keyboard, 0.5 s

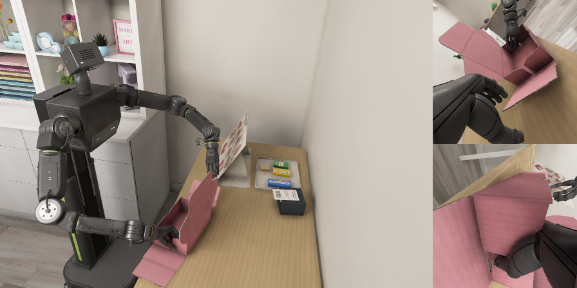R -134 957 839, 67 70 -25, 34 0 94, 0, tips 13 30 103, 18 40 105, 4 40 104, -10 38 102, -23 39 91. L 3 847 1191, 18 97 -13, 12 11 99, 56, tips 12 -5 105, 18 -74 105, 3 -74 105, -11 -74 102, -22 -73 92. Base. Camera 979, 1 50 87, 100 -3 0

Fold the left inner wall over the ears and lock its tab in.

L> d3 f19 w6
